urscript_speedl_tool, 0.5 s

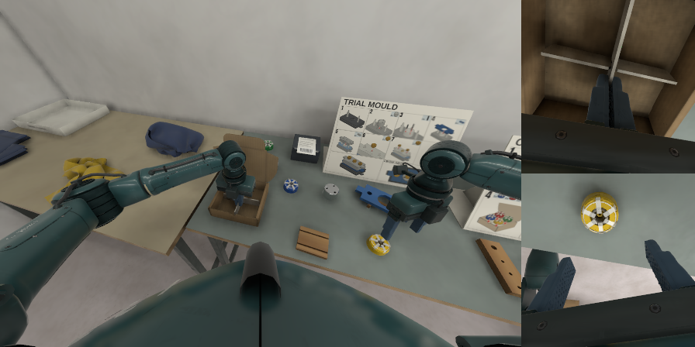R 362 423 205, 5 97 -22, 97 0 22, 80. L -74 499 348, 0 100 0, 97 0 -24, 2. Base. Head 0 46. Camera 535, 0 72 70, 100 0 0

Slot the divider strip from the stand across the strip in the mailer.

speedl(in_tool([0.000, 0.000, 0.000, 0.00, 0.00, 0.00]), a=5) # right
rq_move(70) # right
speedl(in_tool([0.001, 0.000, 0.005, 0.00, 0.00, 0.00]), a=5) # left
rq_move(247) # left
set_base([0.000, 0.000, 0.000])
set_head([0.00, 0.00])
